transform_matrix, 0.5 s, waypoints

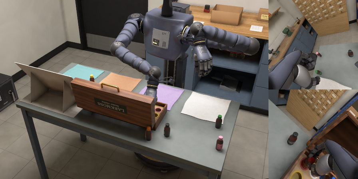R 544 209 893, 0 0 -100, 95 31 0, 13, tips 15 31 124, 24 59 125, 6 60 125, -10 43 56, -22 42 51. L 360 378 1122, 0 0 -100, -65 -76 0, 36, tips 15 -22 125, 21 -73 125, 4 -73 125, -13 -73 122, -28 -74 110. Base. Camera 1613 860 1885, -67 -49 -56, -58 82 -1
right matrix: -0.309 0.951 -0.001 0.544 0.951 0.309 0.001 0.209 0.001 -0.001 -1.000 0.893; gripper: 0.013; thumb: 0.015 0.031 0.124; index: 0.024 0.059 0.125; middle: 0.006 0.060 0.125; ring: -0.010 0.043 0.056; little: -0.022 0.042 0.051
left matrix: 0.762 -0.648 0.000 0.360 -0.648 -0.762 -0.001 0.378 0.001 0.001 -1.000 1.122; gripper: 0.036; thumb: 0.015 -0.022 0.125; index: 0.021 -0.073 0.125; middle: 0.004 -0.073 0.125; ring: -0.013 -0.073 0.122; little: -0.028 -0.074 0.110
base: 0.000 0.000 0.000

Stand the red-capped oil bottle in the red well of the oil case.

right matrix: -0.309 0.951 -0.001 0.544 0.951 0.309 0.001 0.209 0.001 -0.001 -1.000 0.894; gripper: 0.020; thumb: 0.014 0.027 0.125; index: 0.024 0.063 0.126; middle: 0.006 0.064 0.125; ring: -0.011 0.042 0.056
left matrix: 0.762 -0.648 0.001 0.360 -0.648 -0.762 -0.001 0.378 0.001 0.001 -1.000 1.122; thumb: 0.015 -0.021 0.125; little: -0.028 -0.075 0.110
